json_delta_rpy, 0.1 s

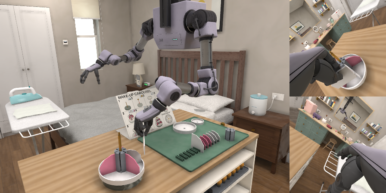R 438 -412 345, 19 1 -98, 98 -7 19, 96, tips 15 -12 123, 26 105 124, 5 106 125, -16 106 122, -40 102 103. L 483 259 213, 6 -4 -100, -82 56 -7, 0, tips 14 -39 124, 21 -53 126, 5 -53 125, -12 -42 56, -28 -40 51. Base. Camera 953 917 603, -57 -78 -26, -80 60 -4

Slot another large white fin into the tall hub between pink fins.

{"left": {"position": {"x": 25.9, "y": -2.5, "z": 3.9}, "rotation": {"roll": -0.1, "pitch": 0.0, "yaw": -2.2}}}
